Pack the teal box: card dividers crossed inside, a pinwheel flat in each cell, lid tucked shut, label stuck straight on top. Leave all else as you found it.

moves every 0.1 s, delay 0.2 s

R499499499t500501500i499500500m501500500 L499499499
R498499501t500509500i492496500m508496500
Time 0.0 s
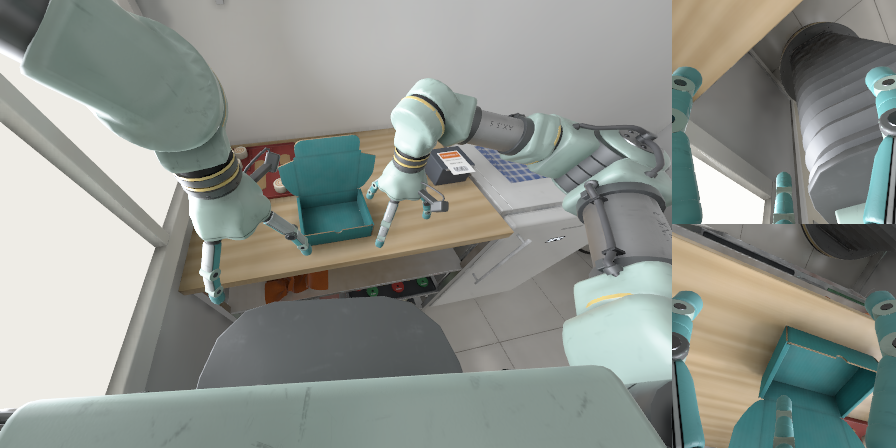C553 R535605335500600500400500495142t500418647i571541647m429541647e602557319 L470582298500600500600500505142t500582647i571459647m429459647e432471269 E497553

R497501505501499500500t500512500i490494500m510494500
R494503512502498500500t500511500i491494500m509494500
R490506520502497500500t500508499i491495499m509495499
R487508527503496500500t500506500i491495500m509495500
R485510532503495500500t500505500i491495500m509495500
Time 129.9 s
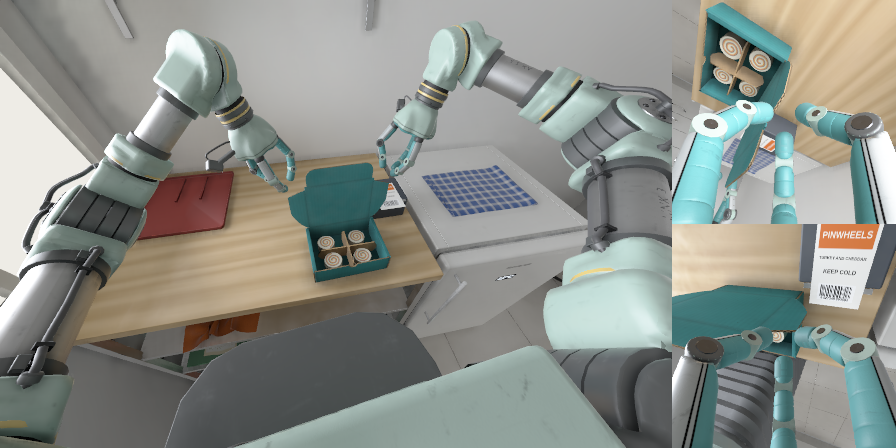C548 R537583371467594490591528468024t500480646i517510647m483510647e603542326 L472584356534594504410531530023t500520646i517490647m483490647e415564306 E485548

R492519496 L507518499
R492519496t500504500i497498500m504498500 L507519499t500497500i496502500m504502500
R493516496t500505500i496498500 L506516499t500496500
R494515496t500502499i497498499m503499499 L505515499t500496500m504502500
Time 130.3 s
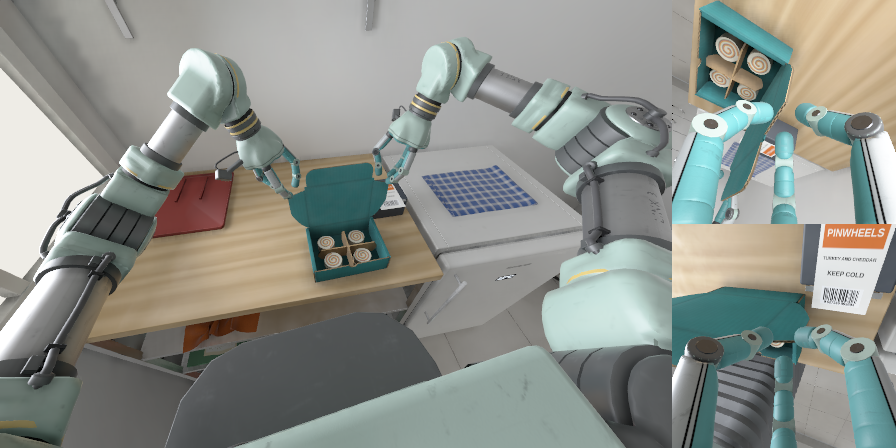C548 R534589370467594490591528468024t500480646i517510647m483510647e603545326 L474589356534594504410531530023t500520646i517490647m483490647e416569306 E485548

R495512497t500508496i488493494m511494494 L504512499t500498499i496502498m504502498
R495511497t500503499i496498498m504498498 L504511499t500493497i490506495m510506495
R496507498t500507498i491495496m509495496 L503508499t500499500i497501499m503501499
R497506497t500508496i490495494m511493494 L502505499500499500500t500496499i495503498m505503498
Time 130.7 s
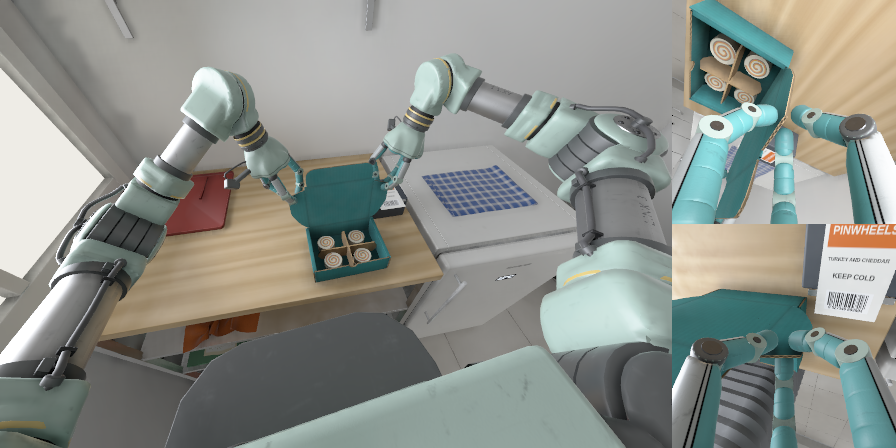C548 R533595370467594490591528468008t500487644i509505644m490506644e602548327 L476595357534594504410531530013t500516646i512493646m488493646e418573306 E485548

R498503497499505499500t500505497i493497496m508495496 L501502498500495500500i496502498m504501498e504506500
R498502496500511499500t500504499i495498498 L500501497499489501500t500498499i496502498m503501498e501504499
R499501495500520498500t500502500i496500499m505497498 L500500495499479502500i498501499m502500500
R499501494500528497500i496500499m504497499 L500500494499471502500t500500501i499500500m500499501
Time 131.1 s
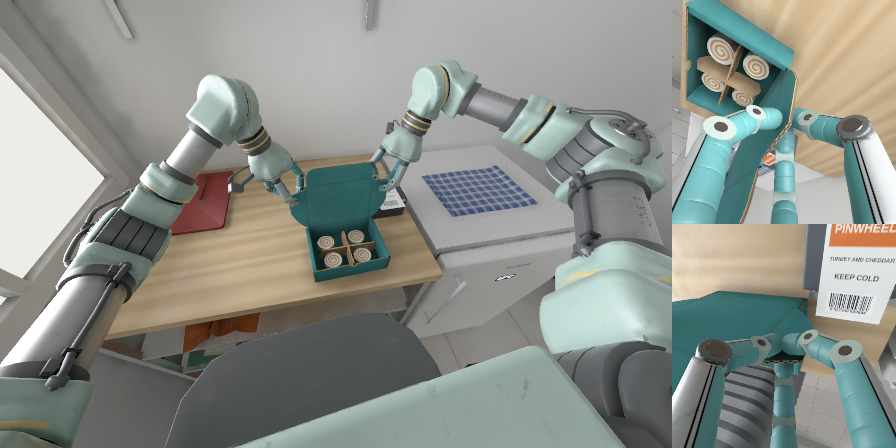C548 R532596369467594490590528466002t500490643i507502642m492505643e602549327 L477596357534594505409531527004t500512645i509495644m492496644e419575306 E485548

R499501492500534497500t500501500i497502500m502498500 L501499493500466502500
R499501492500537498500t500499500i499503500m500499500 L501499492500463501500t500501501m499499501e492495498
R499501491501538499500t500498501i501504502m499500501 L502499492500462501500i500499500m498499501
R499500492501538500500t500495502i505506503m495501502 L502499492501462500500t500502500i499499500
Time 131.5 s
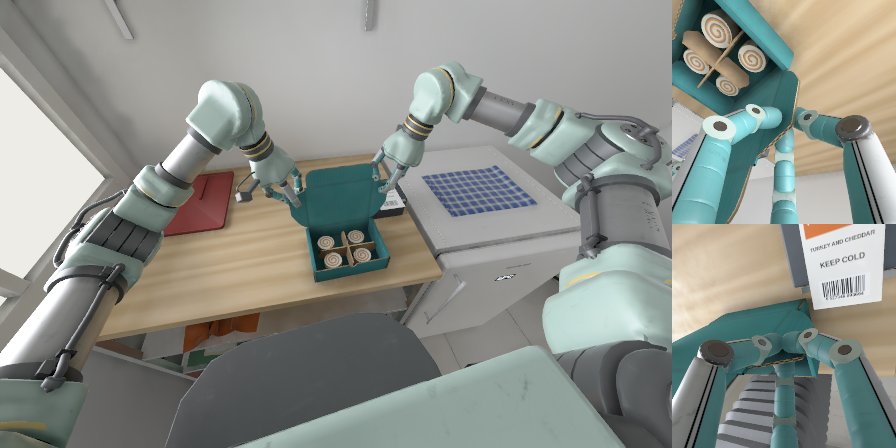C548 R532596368469595500576525440003t500490644i508502643m492506644e605550325 L477597356528595514404529497006t500512646i511495645m492496644e416575305 E485548

R499500491501538500500i505508504m494500503 L503500492501462500500i499499500m498499501
R498499490501538500500i505508504 L504500492501462500500i498498500m498499501e500485503
R497499488499538501500i503508503m496498501 L507499491500462499500
R495499487498538502500i501508502 L509499491499462497500t500499500i494498499m501500499
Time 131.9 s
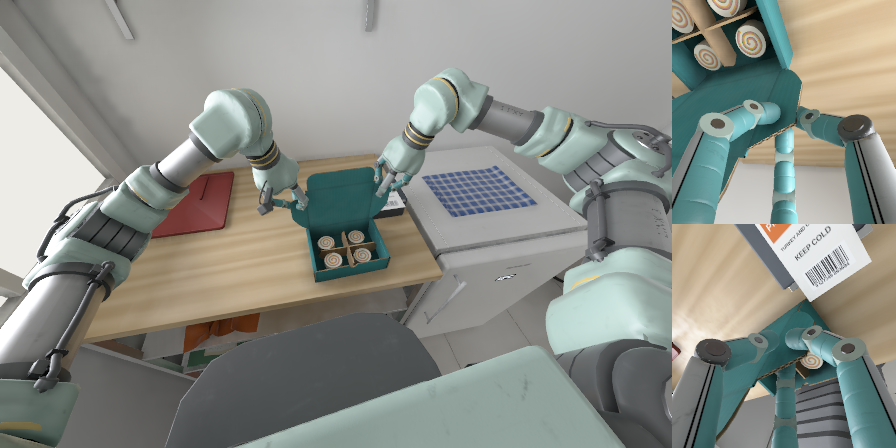C548 R532597366472595514544526414014t500486646i513504646m487510647e609552323 L478597354519595525414528457011t500514646i515496646m490495645e413571304 E485548

R493499486496538505500i500508501m499497500 L512499491498462494500t500497499i492499498m503501498
R490499486495538508500i498507501m500496500 L514499492499462491500i491500498m504502498
R489499488496538509500i496505499 L514498493500463490500i492500498m502501499e507486504
R488499490497536508500i494504499m501497499 L513498495501464492500i494500498e511488505
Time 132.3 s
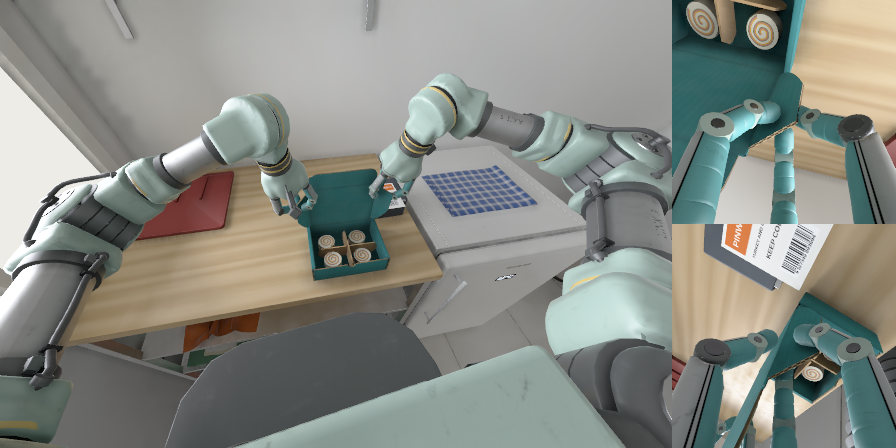C548 R531597363478595523503524403019t500485646i518509648m485509647e608553323 L480597351510595530441530425010t500514646i514496646m491495645e413564306 E485548

R489499493498530505500i493503498 L510498497501469494500t500498500i497499499m499500501
R490498495499523503500i493503498 L508498498501477496500t500499500i499499500m498499501
R493499497500514502500i492502498 L505498499500486498500i500499500
R496498498500506501500t500496501i496504499m497501500 L502499499500495499500t500501500i501500501m499498501
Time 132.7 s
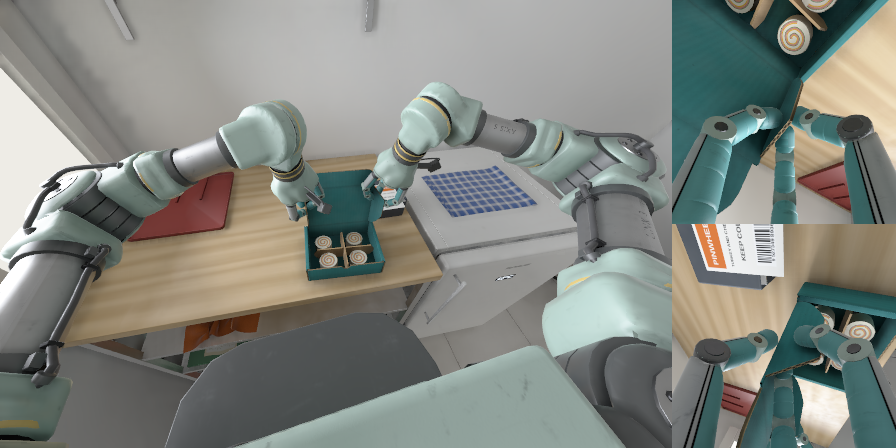C548 R528597360480594528463519409017t500485646i517509648m486507647e607555324 L484597350505594534477534409007t500514646i509495645m491496645e416559307 E485548

R499498499500495499500t500496500i497504498m496502500 L499498499500505501500t500502500i502499501m498498501
R502497500501485497500m497503500 L496498498499515503500t500504500i505497501m496496501
R505496502502471494500 L492497498499529506500t500505501i506496501m495495501
R508494504503460492500m499502500 L489495499499539508500t500504501m495496501e492519496
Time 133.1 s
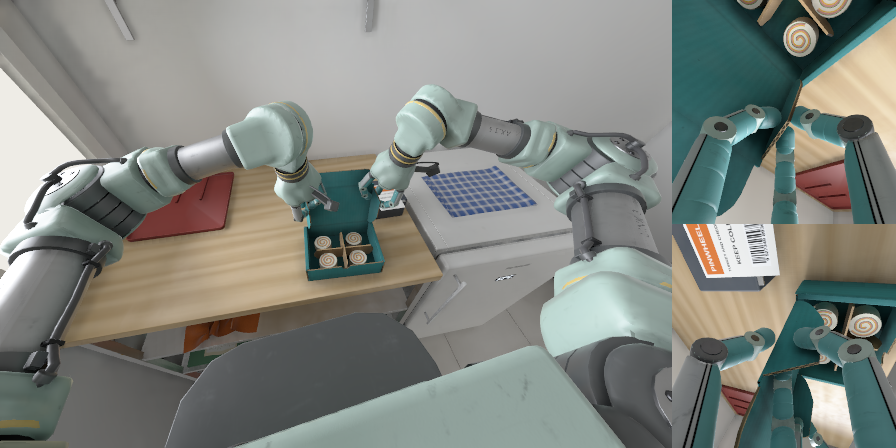C548 R528598360481594529458519411020t500482647i516510647m484508646e605555326 L484597350504594534482534408010t500514646i511494646m489495646e417557308 E485548

R510490505504456492500 L487491498500544509500t500503501m496497501e490519495
R511485503504458493500 L487485498501542508500m498499500e492513496
R511477500503469496500i499500500 L488478495501531506500t500501500
R511473497501481498500t500495500i505500500m496502500 L490473493500519502500t500504500i504498500m497498500
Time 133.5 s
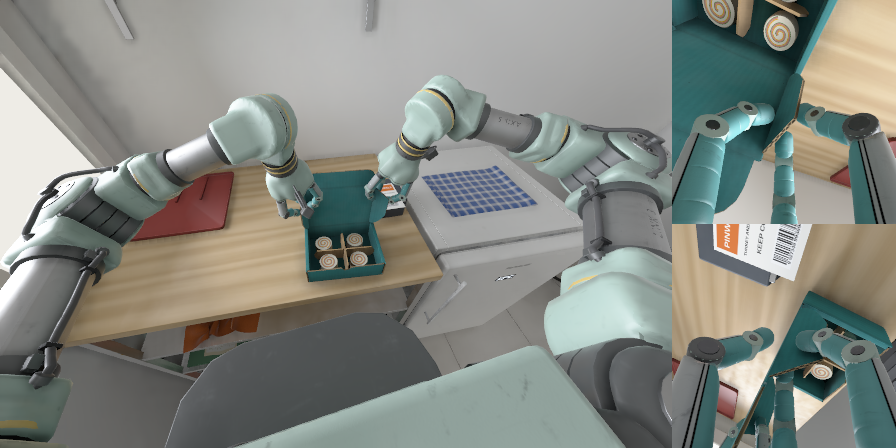C548 R530596361478595523501524403023t500481646i514513646m483510647e608553324 L481596350510595530442530424022t500519647i516490647m483490647e415561306 E485548

R510475498496494503500t500487500i514504501m487507500 L490475494498506495500t500512500i511494500m490494500
R509481500490503508500t500487500i514504501m488506500 L490481496494497488500t500512500i512493500m489494500
R508492505481511513500m492504500 L488492500489489480500i509495500m491495500
R508500509475516516500 L486501504484484474500
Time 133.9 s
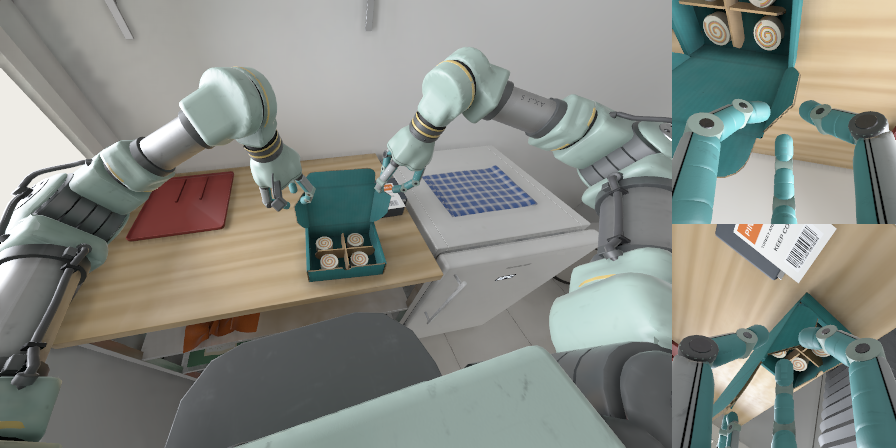C548 R534588361474595518522524405038t500473646i521514646m476514647e610548321 L478588349516595527427530438035t500527647i522487647m478487647e411559305 E485548

R508506511470519517500 L486507505480481471500e482533487
R507508512468520516500 L486509506478481471500e486533488
R506509511466519515500 L488510506475481472500e490531489
R505510510465518513500 L489511506473482473500e494527491
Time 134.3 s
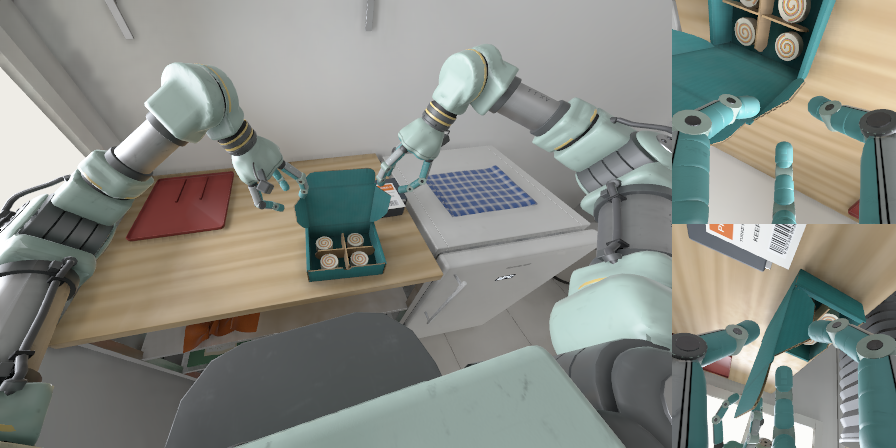C548 R537588364459591497502497400050t500467646i528517647m471516647e612552320 L475588350539591515449534421049t500533647i528483647m471484647e405565301 E485548

R505512509463517511500 L490512506471483475500e498524493
R503514508462516509500 L491513506470484476500
R502516507461514506500 L493516505469486477500
R500518506461512505500 L495518505467487478500
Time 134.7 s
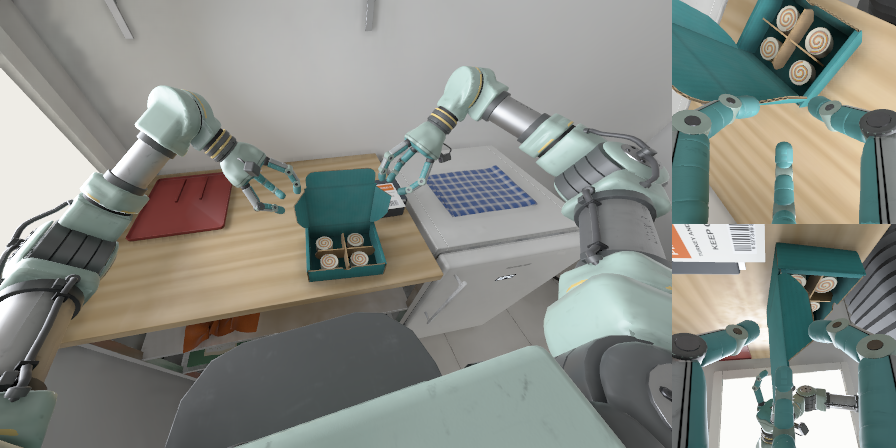C548 R538591367443577471485456411050t500467646i528517647m471517647e609557323 L472591352564577499476518405049t500533647i528483647m471483647e401574298 E485548

R499520504461510503500 L497519504466489480500
R498520503462509502500 L499520504467491482500
R497517501469506501500 L500517502472494486500e522514507
R497512500477504500500 L501513501479496489500e522514507
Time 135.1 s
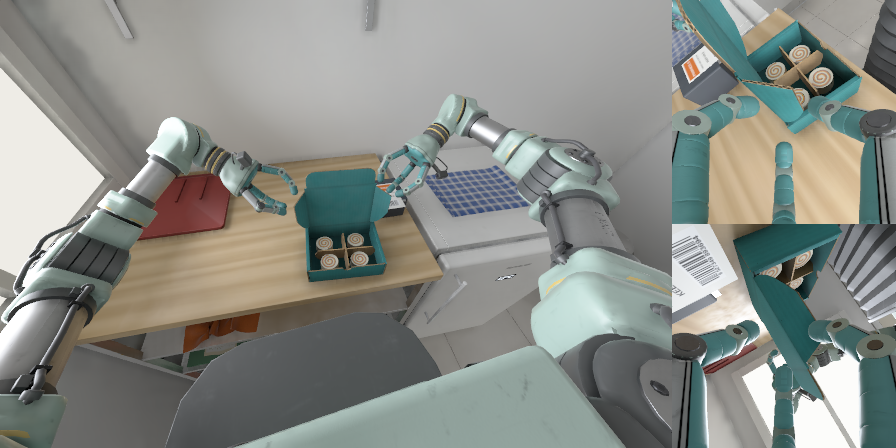C548 R538597369434555449478421443050t500467646i528517647m471517647e599562329 L471597353582555484491484402049t500533647i528483647m471483647e403580296 E485548

R497506498487502500500 L501506499488498494500e518510506
L500503498e511504504
hold
hold
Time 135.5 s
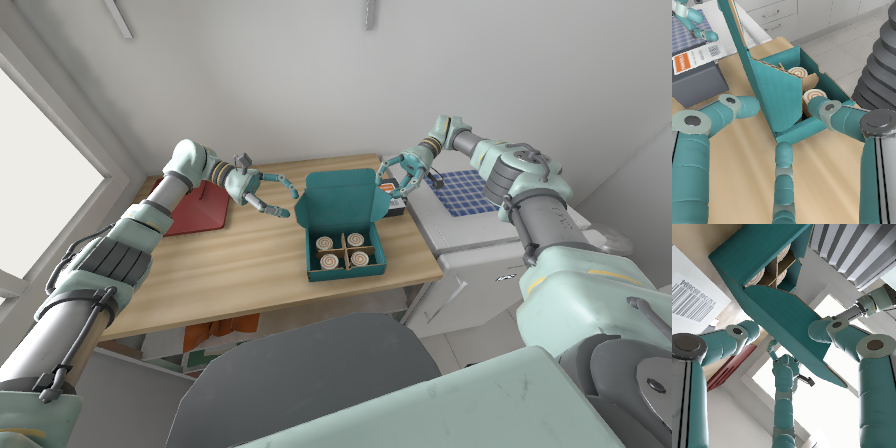C548 R538601369431540440477409466050t500467646i528517647m471517647e587566334 L472601354588540476492462408049t500533647i528483647m471483647e409585298 E485548

hold
hold
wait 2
R499498494
hold
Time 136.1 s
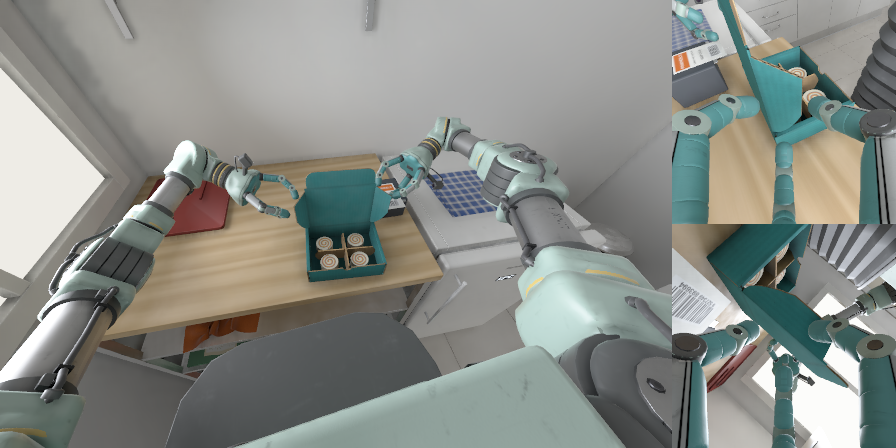C548 R538602369431540440477409467050t500467646i528517647m471517647e586567335 L472602354588540476492462408049t500533647i528483647m471483647e409586298 E485548

R499498494
hold
hold
hold
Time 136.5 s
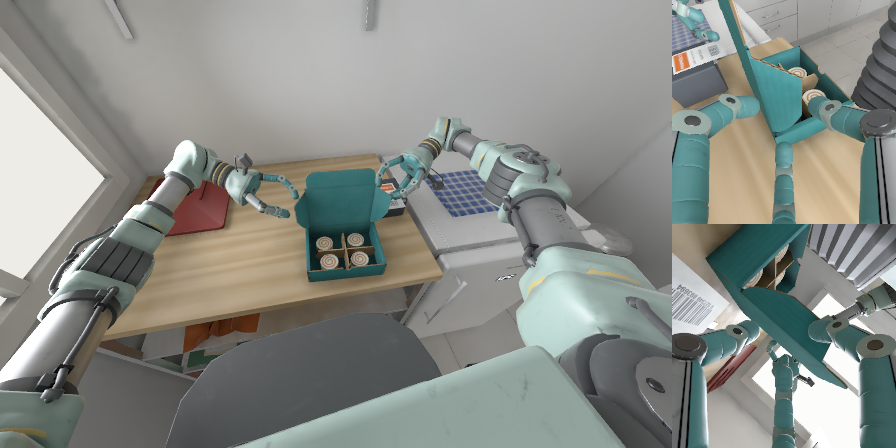C548 R538602369431540440477409467050t500467646i528517647m471517647e587567334 L472601354588540476492462408049t500533647i528483647m471483647e409586298 E485548

R499499494501502500500 L501499500501502500500
R499499492502504500500 L504499501502504500500
R500500490503507500500 L507500504503507500500e526489515
R499499490504508500500 L509500505504508500500e532488518
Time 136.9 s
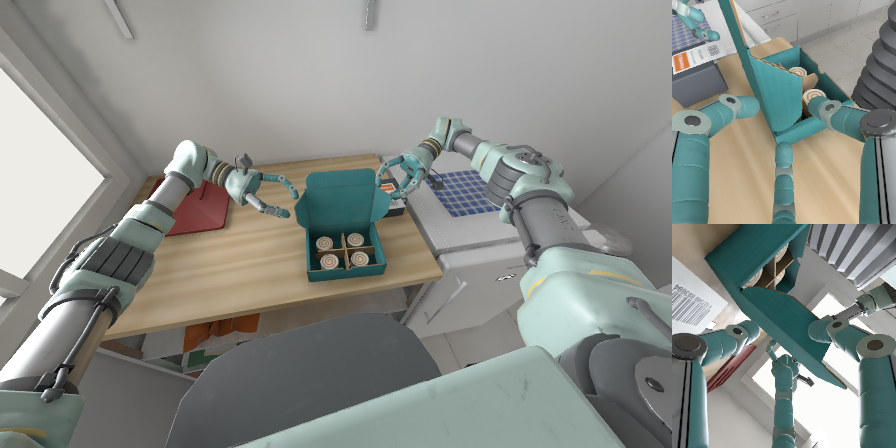C548 R538602368430540441476409466050t500467646i528517647m471517647e588567334 L472602354588540475492462408049t500533647i528483647m471483647e410585298 E485548

R497499491503508500500 L509500504503507501500e531488517
R494498492 L509499502502505501500e525491511
R491498492501503501500 L507499499e518496508
R490498491 L506499498501501500500e513500504
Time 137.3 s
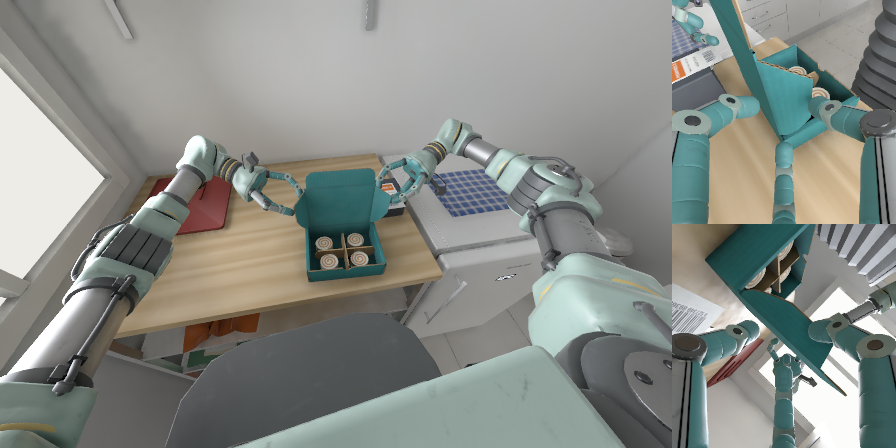C548 R537602366426542448473410465050t500467646i528517647m471517647e598570329 L474602356586542470484465408049t500533647i528483647m471483647e417582303 E485548

R490498490 L505499497
R490498490 L506498497
R490498490 L506498497
R489498492 L507498497
